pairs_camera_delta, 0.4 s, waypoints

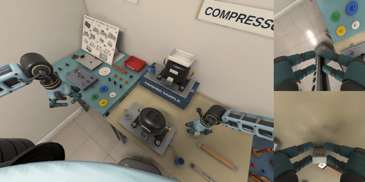R 349 238 665, 0 61 80, 100 0 0, 19, tips 18 -19 108, 19 17 107, -19 23 110, -19 -23 110. L -316 52 526, -1 59 81, 89 -36 27, 14, tips 19 15 109, 19 -15 109, -19 -15 109, -19 15 109. Base. Camera 1492, 0 -59 -80

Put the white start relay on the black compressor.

R: position x=-39 y=+2 z=-45 rotation rx=+0.0 ry=-2.4 rz=-3.3 grip=+5 thumb thumb_x=+0 thumb_y=-1 thumb_z=+1 index index_x=+0 index_y=+4 index_z=+2 middle middle_x=+0 middle_y=-6 middle_z=+0 ring ring_x=+0 ring_y=+6 ring_z=+0 | L: thumb thumb_x=+0 thumb_y=+0 thumb_z=+0 index index_x=+0 index_y=+0 index_z=+0 middle middle_x=+0 middle_y=+0 middle_z=+0 ring ring_x=+0 ring_y=+0 ring_z=+0 | base forward=+0 left=+0 turn_left=+0.0
